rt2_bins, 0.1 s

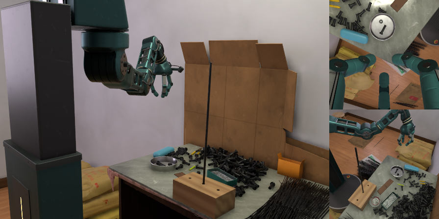R 592 318 1093, 0 0 -100, -100 0 0, 32, tips 0 -25 152, 21 12 153, -21 12 152. Camera -410 -768 1303, 67 71 -19, 73 -68 2

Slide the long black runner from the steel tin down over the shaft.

0 128 128 123 128 128 128 199 128 128 128 128 128 128 128 128 128
